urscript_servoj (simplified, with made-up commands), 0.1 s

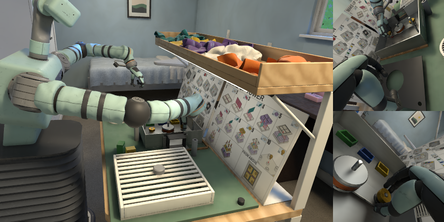R joints 87 36 -69 52 142 -64 -46, 660 -44 51, 3 19 -98, 17 97 19, 34, tips 13 16 105, 18 63 106, 3 62 105. L joints 57 93 -38 114 122 -63 2, 498 285 146, 1 0 -100, -64 77 0, 19, tips 14 -17 90, 14 -61 92, 5 -36 62. Torso joints 158. Base. Camera 297 -978 521, 27 89 -37, 96 -27 4
right: servoj([1.5271, 0.6326, -1.2061, 0.9079, 2.4742, -1.1103, -0.8031])
right: rq_move(148)
right: set_thumb([0.013, 0.016, 0.105])
right: set_index([0.018, 0.063, 0.106])
right: set_middle([0.003, 0.062, 0.105])
left: servoj([0.9936, 1.6224, -0.6564, 1.9973, 2.1290, -1.0990, 0.0421])
left: rq_move(195)
left: set_thumb([0.014, -0.017, 0.090])
left: set_index([0.014, -0.061, 0.092])
left: set_middle([0.005, -0.036, 0.062])
set_torso([0.158])
set_base([0.000, 0.000, 0.0000])

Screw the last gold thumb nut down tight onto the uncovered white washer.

right: servoj([1.5288, 0.6320, -1.2081, 0.9080, 2.4723, -1.1084, -0.8002])
right: rq_move(163)
right: set_thumb([0.013, 0.020, 0.105])
right: set_index([0.018, 0.059, 0.106])
right: set_middle([0.003, 0.059, 0.105])
left: servoj([0.9941, 1.6216, -0.6567, 1.9963, 2.1294, -1.0997, 0.0419])
left: rq_move(194)
left: set_index([0.013, -0.061, 0.092])
left: set_middle([0.005, -0.037, 0.062])
set_base([0.000, 0.000, 0.0002])
